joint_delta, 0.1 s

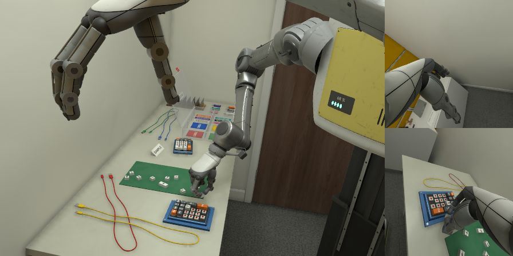R joints -29 69 -44 121 -27 -34 86, 269 -379 55, -2 1 -100, 100 9 -2, 2, tips 18 38 123, 19 63 124, 7 49 67, -11 46 60. L joints 90 42 -59 106 64 -97 78, 674 35 576, 0 0 -100, -100 0 0, 104, tips 9 10 133, 25 -112 135, 6 -113 135, -11 -113 131. Torso joints 883. Base. Camera 784 388 697, -47 -79 -39, -87 48 7

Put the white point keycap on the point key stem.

R507410496541519313533499t500508497i501493497m500499501r500499501 B500500500
